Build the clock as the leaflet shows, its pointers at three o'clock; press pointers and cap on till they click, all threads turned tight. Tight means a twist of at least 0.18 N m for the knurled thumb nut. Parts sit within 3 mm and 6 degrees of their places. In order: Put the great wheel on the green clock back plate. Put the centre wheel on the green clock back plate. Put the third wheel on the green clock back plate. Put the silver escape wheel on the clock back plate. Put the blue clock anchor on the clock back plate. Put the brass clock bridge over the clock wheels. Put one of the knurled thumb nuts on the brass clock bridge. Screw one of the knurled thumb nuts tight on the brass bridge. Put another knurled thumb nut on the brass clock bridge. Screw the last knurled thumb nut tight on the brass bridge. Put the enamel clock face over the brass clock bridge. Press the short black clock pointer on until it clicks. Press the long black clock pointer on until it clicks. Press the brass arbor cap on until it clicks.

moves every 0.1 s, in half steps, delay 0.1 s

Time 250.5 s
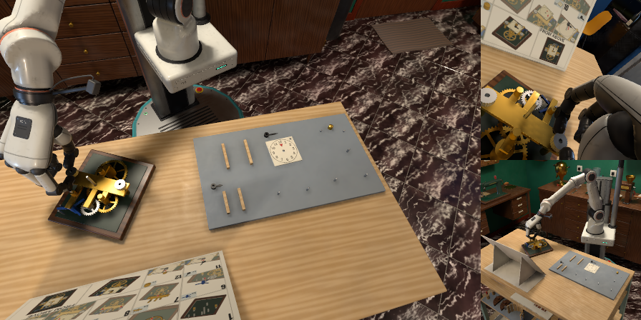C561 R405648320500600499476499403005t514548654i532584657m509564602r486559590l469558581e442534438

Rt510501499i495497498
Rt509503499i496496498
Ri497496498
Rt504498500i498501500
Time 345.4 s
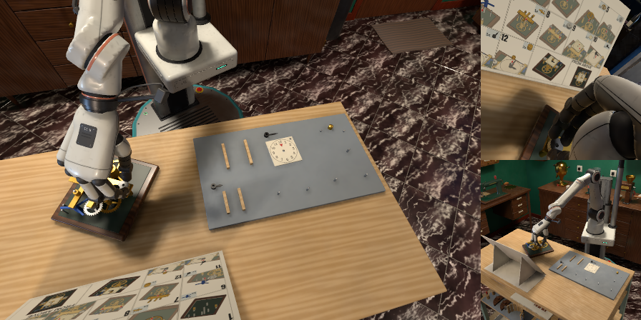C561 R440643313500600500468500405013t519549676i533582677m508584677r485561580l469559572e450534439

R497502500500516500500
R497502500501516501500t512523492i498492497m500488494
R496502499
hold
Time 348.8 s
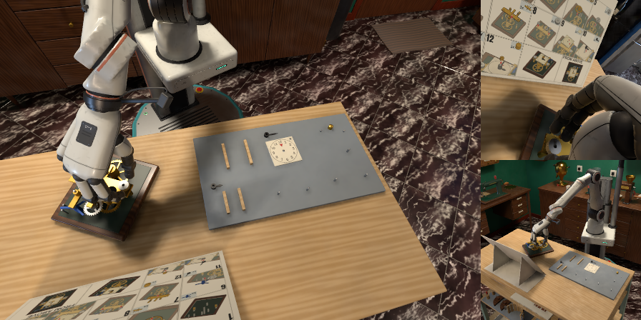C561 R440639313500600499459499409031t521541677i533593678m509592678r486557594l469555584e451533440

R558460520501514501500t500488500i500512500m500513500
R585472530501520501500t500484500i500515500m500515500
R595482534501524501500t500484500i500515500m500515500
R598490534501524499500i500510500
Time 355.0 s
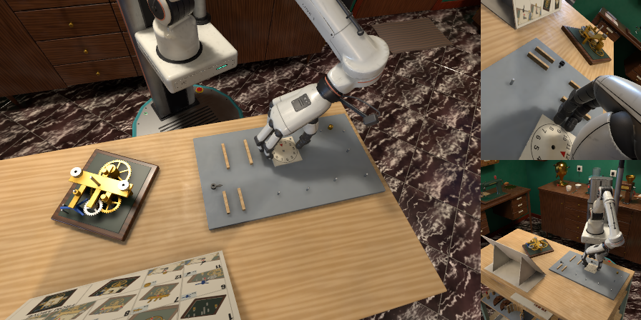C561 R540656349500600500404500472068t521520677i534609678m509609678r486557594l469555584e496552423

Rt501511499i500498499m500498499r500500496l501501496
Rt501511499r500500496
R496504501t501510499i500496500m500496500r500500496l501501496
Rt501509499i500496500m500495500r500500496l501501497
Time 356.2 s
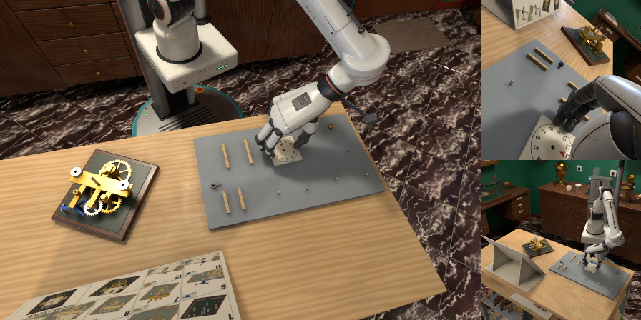C561 R540654349500600500404500472061t522527676i534607678m509610678r486559581l469559573e496552423

R493460499500498500500
R474442495500486500500r500501499
R449432486500468500500
R423430478500454500500
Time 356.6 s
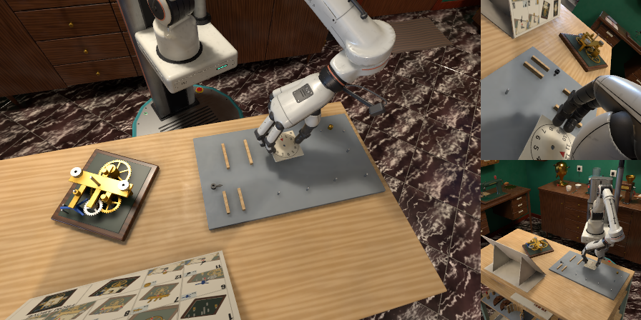C561 R536645348500600500407500464061t522527676i534607678m509610678r486561580l469560572e488545428

R408438474499442501500
R398452473499436501500
R395462473497436500500
R394468472497436500500
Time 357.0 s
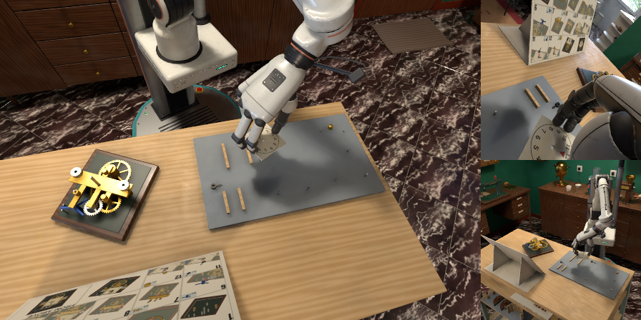C561 R517634342500600501430500428061t522527676i534607678m509610678r486561580l469560572e467534442

R396472472497436500500
R402478474499440501500
R413484477499448501500
R421486478497452500500
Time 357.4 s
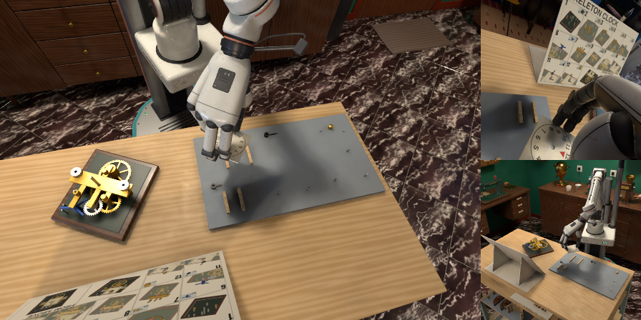C561 R496629336500600501470501404061t522527676i534607678m509610678r486561580l469560572e454531455

R433490482496460499500
R445492485497468500500
R452492486497472500500
R452492486499470499500
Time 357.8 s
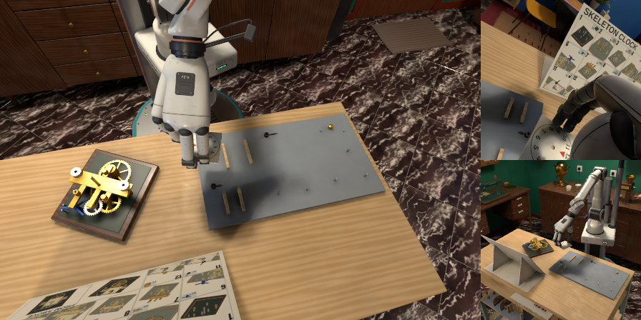C561 R483627332500600500500500400061t521527676i534607678m509610678r486561580l469560572e452531460

R450494488499470499500
R452496486500472500500
R452496486500472500500
R452496486500470500500
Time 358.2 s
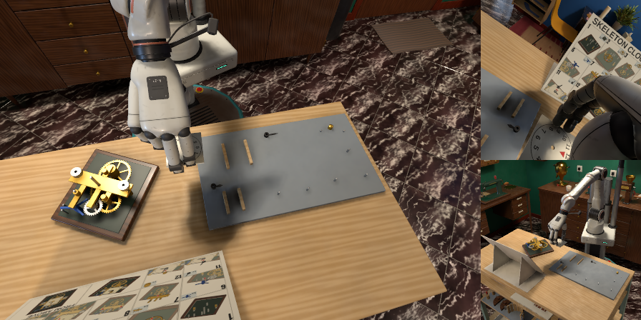C561 R471626328500600500524500403061t521527676i534607678m509610678r486561580l469560572e452531457

R449496486499468499500
R443496484499466499500
R440498484500464500500
R439498482500462500500
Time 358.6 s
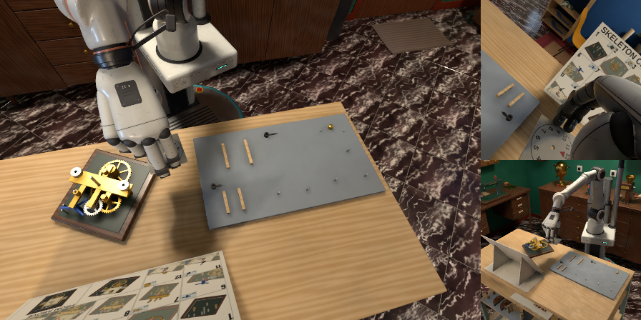C561 R460625325501600500548500412061t521527676i534607678m509610678r486561580l469560572e450532449

R429500478500454500500
R419500477500450500500
R409504476500444500500
R402506474503440500500
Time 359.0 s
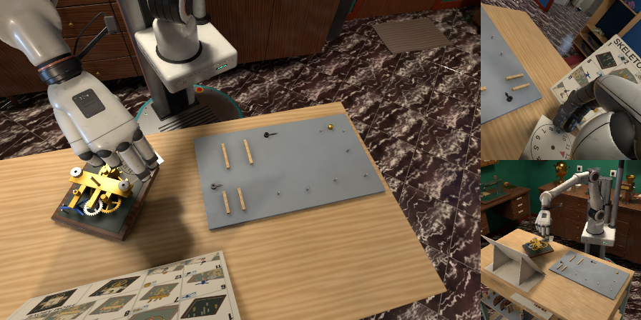C561 R443625319501600499577499436061t521527676i534607678m509610678r486561580l469560572e443536433

R405512474503442500500
R416516477503448500500
R439520485503460503500
R462526491503476503500
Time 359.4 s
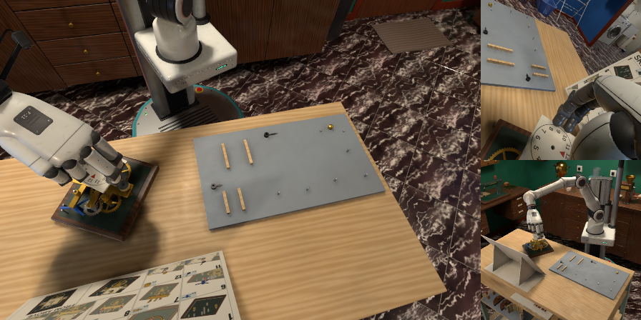C561 R427627314502600499594498467061t521527676i534607678m509610678r486561580l469560572e431547413

R483520497503488503500
hold
hold
R500498503
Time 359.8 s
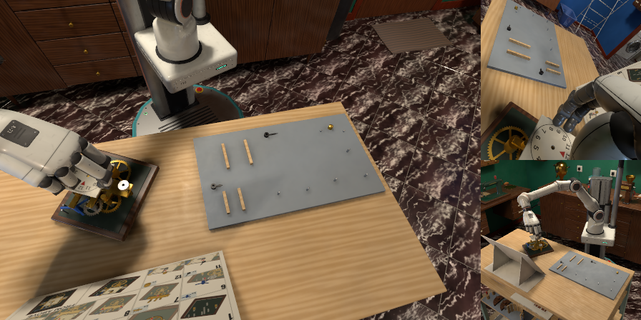C561 R423631313501600500597499475061t521527676i534607678m509610678r486561580l469560572e430550410

hold
hold
R503498503
R504498504
hold
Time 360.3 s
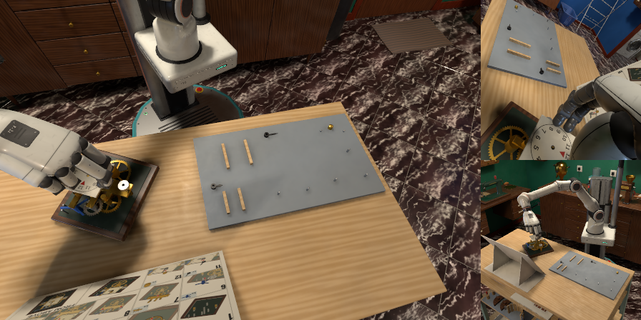C561 R423631313500600501597500474061t521527676i534607678m509610678r486561580l469560572e430550410

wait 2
R501498501
R503500500
R504502501500502500500
R503504503
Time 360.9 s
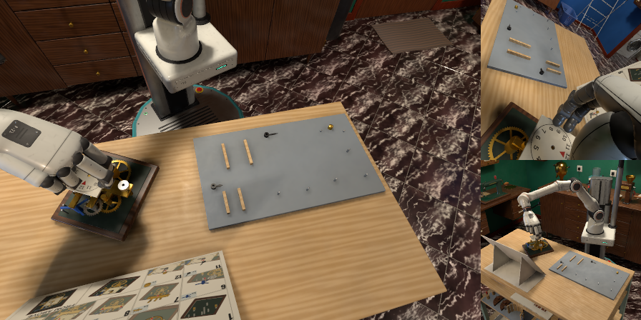C561 R424631313500600501597500474061t521527676i534607678m509610678r486561580l469560572e430549410

R500504503
R500504503
R500504503
R501508501
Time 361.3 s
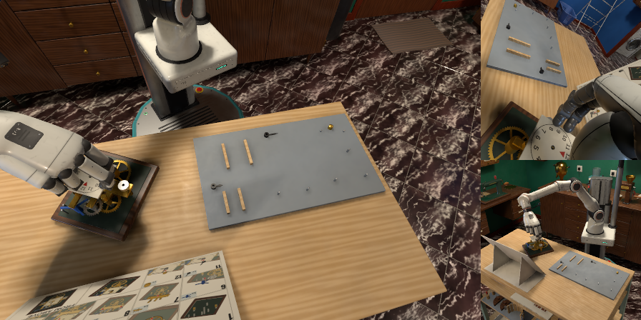C561 R424632313500600501596500474061t521527676i534607678m509610678r486561580l469560572e430549410

R501512501
R501510501
R503508503
R503508503
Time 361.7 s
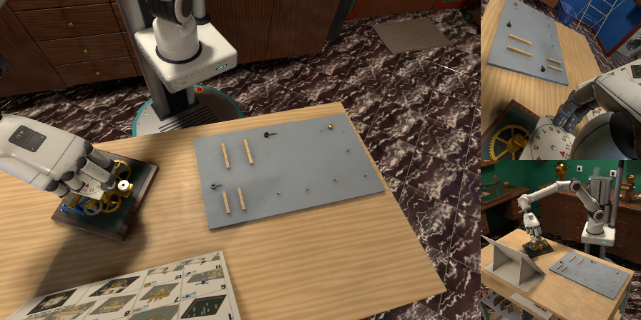C561 R424635313500600501596500474061t521527676i534607678m509610678r486561580l469560572e430550410

R501508501
R501510501
R501508501
R503504503
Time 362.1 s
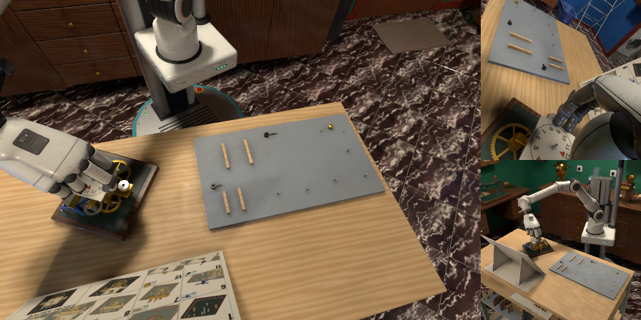C561 R424638313500600501596500474061t521526676i534607678m509610678r486561580l469560572e429550409

R501504504
R501508501
R501508501
R501506501
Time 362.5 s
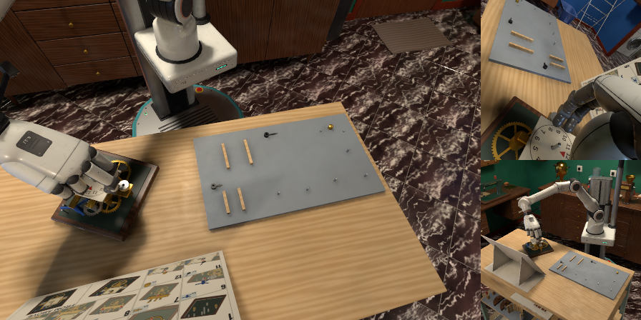C561 R424639313500600501596500474060t521527676i534605677m509610678r486561580l469560572e429551409

hold
hold
R501498501
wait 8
Rt500506499i500501500m500497499r500500502l501499502
Rt500498500i500506500m500501499r501498506l501497504
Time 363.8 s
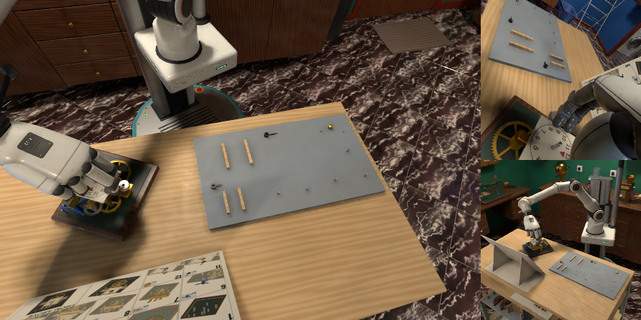C561 R424639313500600501596500474060t521527676i534605677m509610678r486561580l469559572e429551409

Rt500492500i500510501m500505500r501497512l500498506
Rt500490500i500509501m500506500l500498510
Rr500499506
Rr499500503l501498504
